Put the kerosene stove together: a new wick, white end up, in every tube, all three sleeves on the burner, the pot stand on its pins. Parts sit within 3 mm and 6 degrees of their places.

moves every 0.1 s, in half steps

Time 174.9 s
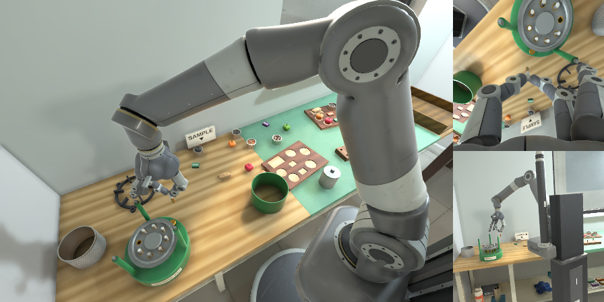C546 R452633334498600500401498517004t500485675i530601674m500512678r470601674e544528321

R423518425
R423524425
R428530425
R439536434
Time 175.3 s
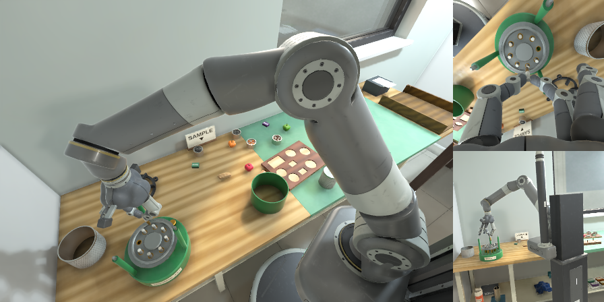C546 R435639317498600500401498517004t500485675i530601674m500512678r470601674e530536318

R450542447
R471536468
R488526488
R498514499
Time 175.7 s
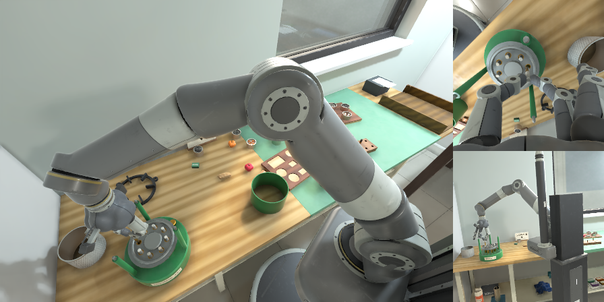C546 R428646309498600500401498517004t500485675i530601674m500512678r470601674e522542316

hold
R500500500
hold
hold
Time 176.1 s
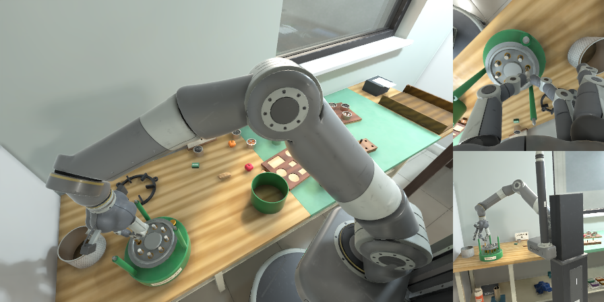C546 R428647309497600500401497517004t500485675i530601674m500512678r470601674e522542316

hold
R500504500501500503500t500513494i500500499m500479490r500500499
R501508503501500507500t500522489i500501499m500467481r500501499e508496511
R501510503t500526486i500499500m500461476r500499500e506498510
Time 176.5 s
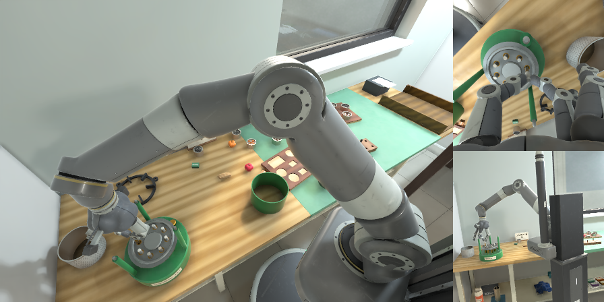C546 R428648309494600501402494517003t500486675i530601674m500512678r470601674e522542317

R502510501i500496501r500496501
R498512499t500521490i500495502m500467481r500495502
R500516500t500515493i500493503m500474487r500493503
R502522501t500511496i500494503m500481492r500494503
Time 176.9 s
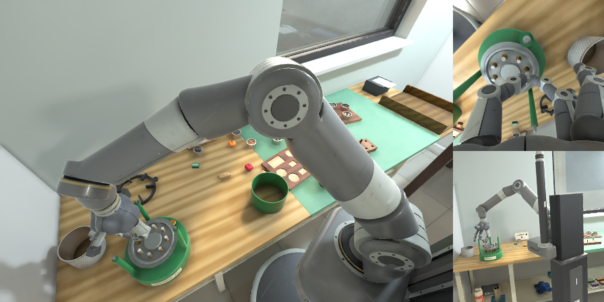C546 R428651309494600501402494517003t500486675i530594676m500512678r470594676e522542317

R503528499i500497501m500481491r500497501
R501534498t500512495m500479490
R500534500t500516493i500502499m500475487r500502499
R500528500t500518491m500471484
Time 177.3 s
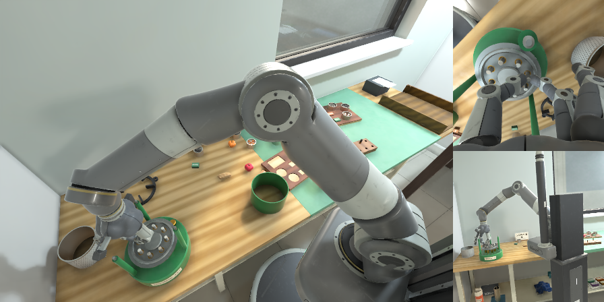C546 R428658309494600501402494517003t500485675i530593677m500512678r470593677e520544318

R502520501t500521490m500467482
Rm500469483
R500502500m500467482
Rt500523489m500464479
Rt500525487m500460476
Rt500519491m500469483
Rt500507497m500489495
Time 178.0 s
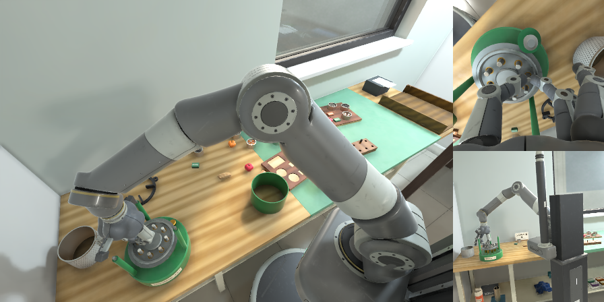C546 R428660309494600501402494517002t500486675i530594677m500512678r470594677e519545318

R500498500t500499500m500501500
R500496500t500498500m500502500
R500494500t500496500m500502500
R500486500t500495500m500503499
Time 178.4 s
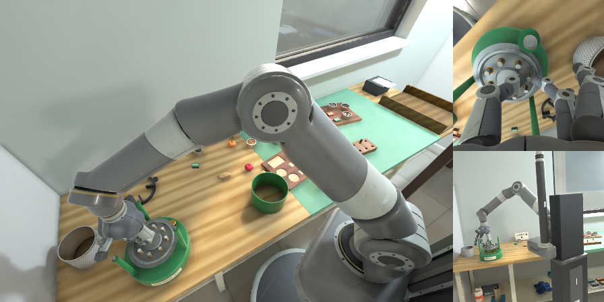C546 R428659309494600501402494517009t500483675i530594677m500515678r470594677e519545318

R498478499
R490478502t500498500i500506497m500503500r500506497
R483484503i500518490r500518490
R479494503t500499501i500520489r500520489
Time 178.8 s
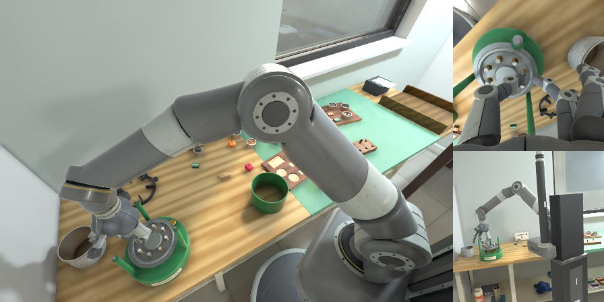C546 R425655310494600501402494517014t500480675i530605671m500518678r470605671e519545318

R479500503i500519488r500519488
R488512503i500514490r500514490
R497520501t500499500i500510492m500501500r500510492
R500516500
